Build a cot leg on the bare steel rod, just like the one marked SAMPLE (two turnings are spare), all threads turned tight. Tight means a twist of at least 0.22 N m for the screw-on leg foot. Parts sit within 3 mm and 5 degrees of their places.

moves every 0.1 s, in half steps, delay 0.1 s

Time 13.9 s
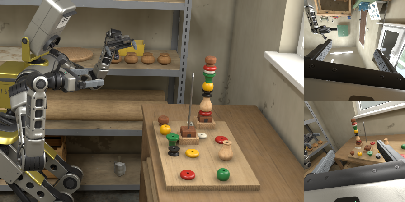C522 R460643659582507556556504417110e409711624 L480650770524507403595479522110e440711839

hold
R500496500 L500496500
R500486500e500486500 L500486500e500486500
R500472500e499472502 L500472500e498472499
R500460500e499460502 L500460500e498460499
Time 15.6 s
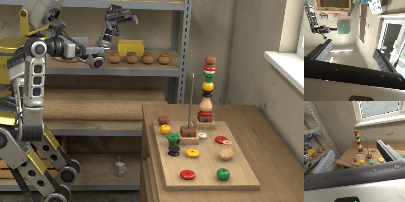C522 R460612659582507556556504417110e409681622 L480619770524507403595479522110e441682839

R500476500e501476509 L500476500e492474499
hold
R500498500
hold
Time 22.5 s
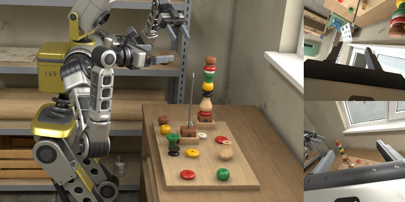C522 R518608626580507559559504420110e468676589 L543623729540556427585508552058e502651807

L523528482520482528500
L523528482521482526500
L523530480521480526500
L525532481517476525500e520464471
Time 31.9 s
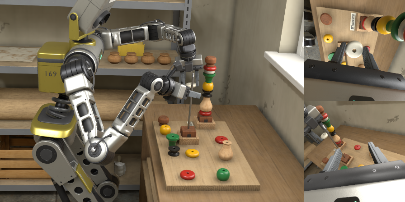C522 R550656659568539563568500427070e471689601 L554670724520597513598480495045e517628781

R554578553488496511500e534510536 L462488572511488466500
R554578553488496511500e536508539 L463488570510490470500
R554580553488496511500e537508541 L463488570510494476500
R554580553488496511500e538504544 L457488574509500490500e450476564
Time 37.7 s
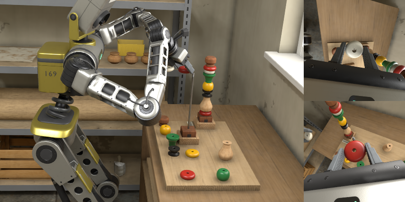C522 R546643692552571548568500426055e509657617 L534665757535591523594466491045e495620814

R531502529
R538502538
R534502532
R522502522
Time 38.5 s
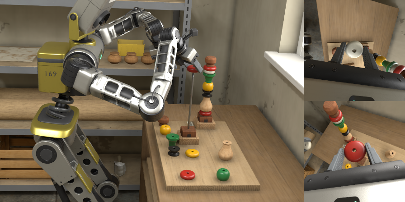C522 R555645700552571548568500426055e512656624 L534665757535591523594466491045e495620814

R500516500
hold
hold
hold
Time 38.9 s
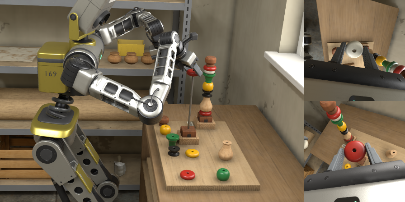C522 R555648700552571548568500426055e511659623 L534665757535591523594466491045e495620814

R500514500
R500534500
R501564498
R501586498
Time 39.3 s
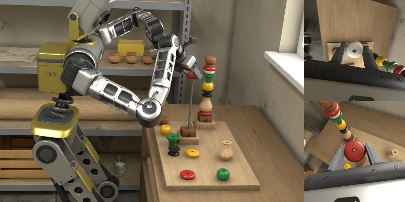C522 R555653700552571548568500426055e510661622 L534665757535591523594466491045e495621814

R500602500
R500604500
R500606500
R498606499e456556488
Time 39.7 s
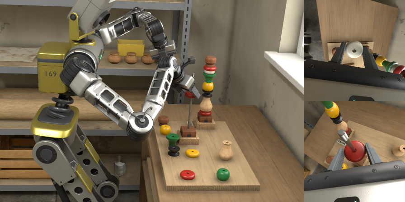C522 R555675700552571548568500426055e503672618 L534665757535591523594466491045e495621814

R498606499
R501604498
R501592498
R500576500
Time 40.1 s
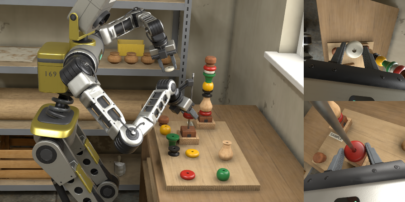C522 R555697700552571548568500426055e494683615 L534665757535591523594466491045e495621814

R498554499
R500534500500500500516
R500516500
hold
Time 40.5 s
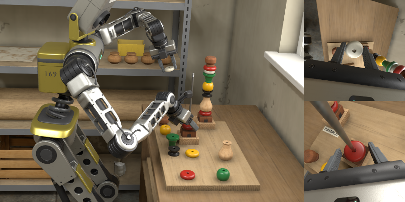C522 R555707700552570548568500426071e489687615 L534665757535591523594466491045e495621814

hold
R499498497
R489496490
R476494476
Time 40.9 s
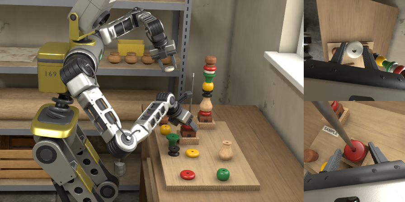C522 R555707700552571548568500426071e489688615 L534665757535591523594466491045e495621814

R467488452
R472482432500502500500
R511480426499504502500
R558482431499508502500
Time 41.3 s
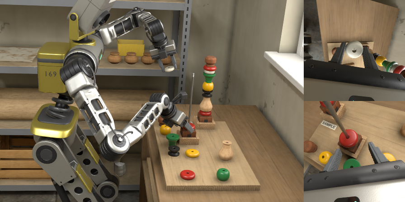C522 R549705688553571547567500426071e483685605 L534665757535591523594466491045e495621814

R586484435500508500500
R589484439500508500500
R589484439500508500500
R589484439500508500500
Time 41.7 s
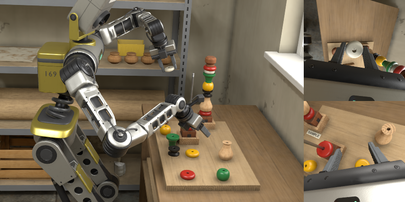C522 R567701674555571544562500422071e485679602 L534665757535591524594466491045e495621814

R589490440500508500500
R584496449501508498500
R562508470501506498500
R539516490
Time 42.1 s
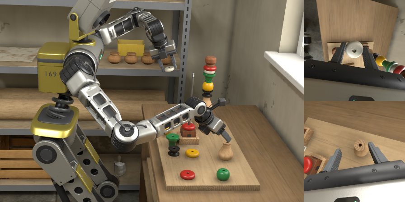C522 R585700663557571541558500419071e491675604 L534665757535591524594466491045e495621814

R516514501
hold
R500500500
hold
R500502500
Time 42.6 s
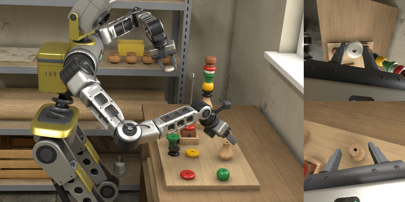C522 R588702662558571541558500418071e493675607 L534665757535591523594466491045e495621814

R501516503
R503532503
R505550504
R507562504
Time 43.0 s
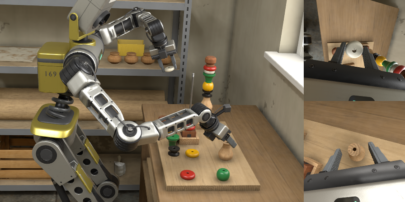C522 R589706663558571541558500418071e493677607 L534665757535591523594466491045e495621814

R507558504
R505544504
R502532501
R500524500
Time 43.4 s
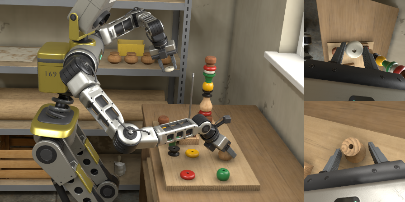C522 R590717664558571541558500418071e493680611 L534665757535591523594466491045e495621814

hold
R499504502
hold
R500500500498500499460
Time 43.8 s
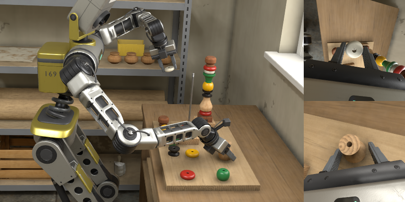C522 R590720664558571541558500418071e492681611 L534665757535591523594466491045e495621814

R500500500498500499460
R500500500500500500460
R500500500502500501490
R500492500500500500490
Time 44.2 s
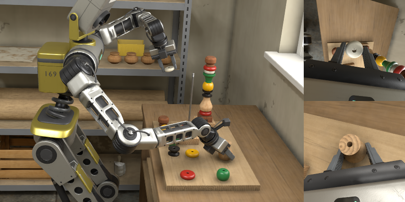C522 R590720664558571541558500418056e492681611 L534665757535591523594466491045e495621814

R500476500500500500490
R493450502
R481426506
R465412512500498500500
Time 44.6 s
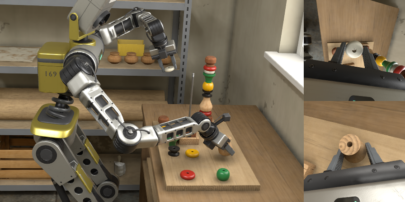C522 R589713664558571541558500418056e493680610 L534665757535591523594466491045e495621814

R450412519500496500500
R440416523500494500500
R436418523499494502500
R436418523499494502500
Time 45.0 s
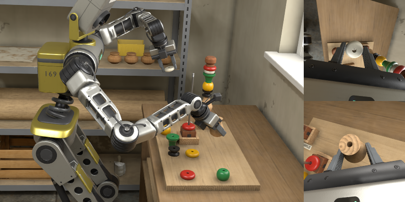C522 R578694668557571542560499420056e491675604 L534665757535591523594466491045e495621814

R435418525
R435416525502496501500
R435418525502494501500
R435418525500494500500
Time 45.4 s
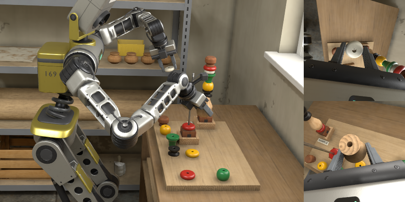C522 R564676673556571544562500422056e491670600 L534665757535591523594466491045e495621814

R435418525500494500500
R435418525499494502500
R435416525499494502500
R437416526500494500500
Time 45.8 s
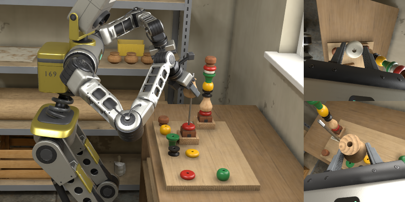C522 R550659678554571546565500424056e495663600 L534665757535591524594466491045e495621814

R443418528500494500500
R459430529
R481452525
R496474518
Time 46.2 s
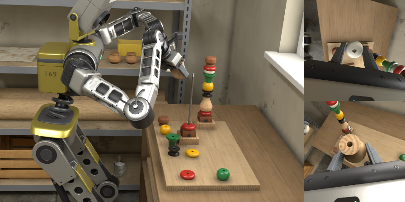C522 R539643684553571547567499426056e502654604 L534665757535591524594466491045e495621814

R499488508
hold
hold
hold
R510500508
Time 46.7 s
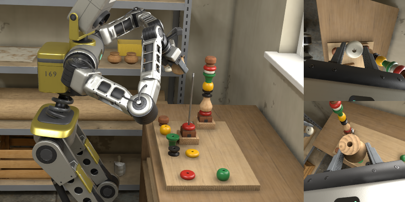C522 R539641686552571547567500426056e505651607 L534665757535591523594466491045e495621814

R521502519
R536502533
R545500542
R548500545
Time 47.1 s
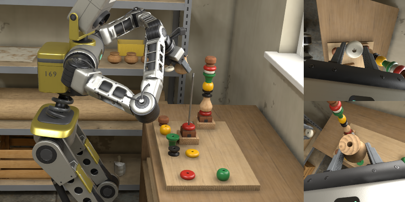C522 R544641689552571547568500426056e507650610 L534665757535591524594466491045e495621814

R547502545
R539500536
R528500524
R513508513
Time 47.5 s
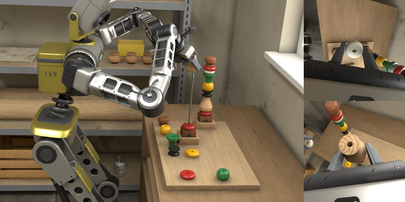C522 R553641698552571547567500426056e512649619 L534665757535591524594466491045e495621814

R503514505
R500520500
R501522498
R498516499
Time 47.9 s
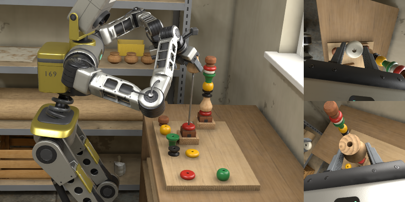C522 R555644700552571547567499426056e512650620 L534665757535591523594466491045e495621814

hold
R500500500
hold
hold
hold
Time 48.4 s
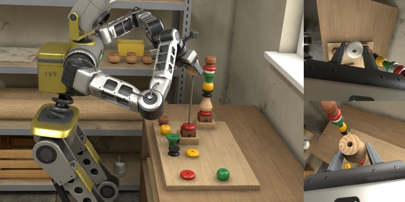C522 R555646700552571547567500426056e512652619 L534665757535591523594466491045e495621814

R500514500
R500530500
R500558500
R500580500
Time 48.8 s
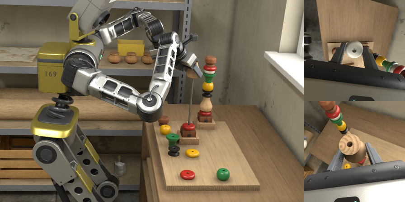C522 R555651700552571547567499426056e511654618 L534665757535591523594466491045e495621814

R501594498
R498598499
R498600499
R500600500
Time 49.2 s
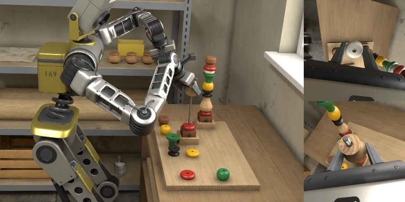C522 R555671700552571547567500426056e505665615 L534665757535591523594466491045e495621814

R501598498
R500596500
R498586499
R498570499
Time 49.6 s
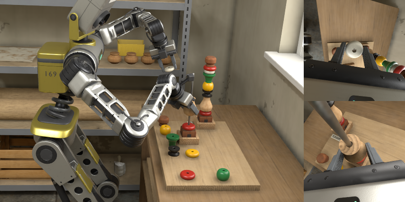C522 R555692700552571547568500426056e498675612 L534665757535591523594466491045e495621814

R500546500
R500528500500500500516
R500514500
hold
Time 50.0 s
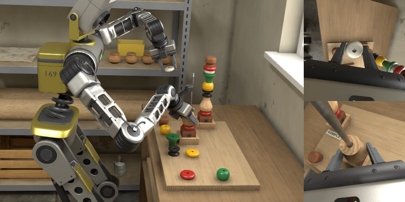C522 R555701700552571548568500426072e494680612 L534665757535591523594466491045e495621814

hold
R497498497
R487496489
R474494475500500500488
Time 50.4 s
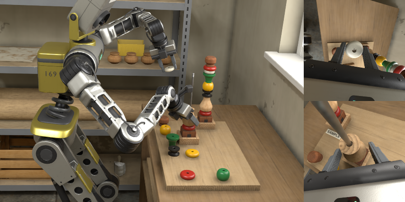C522 R555701700552571547567500426072e494680611 L534665757535591523594466491045e495621814

R455494452
R441498430
R446512415499500504500
R456530408496500505500
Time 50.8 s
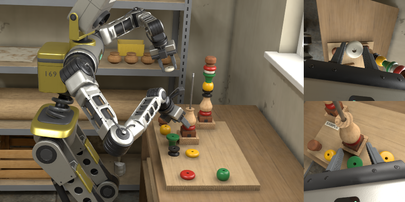C522 R545700688552571547567499426060e486678601 L534665757535591523594466491045e495621814

R465542407496500505500
R471548413496498505500
R487544443
R500538475
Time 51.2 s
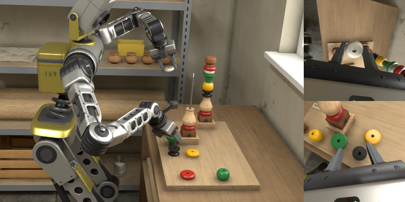C522 R538709669549574546568500427060e470670586 L534665757535591523594466491045e495621814

R502522494
hold
R500500500
hold
R502502501
R503512503
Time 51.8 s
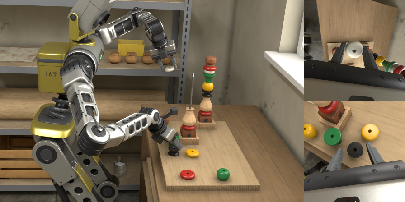C522 R538713668549574546568500427060e467670585 L534665757535591523594466491045e495621814

R504522506
R506528506
R506530506
R503528505
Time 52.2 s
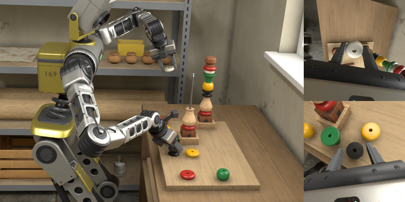C522 R539717668549574546568500427060e468672586 L534665757535591523594466491045e495621814

R500522500
hold
R502502501
hold
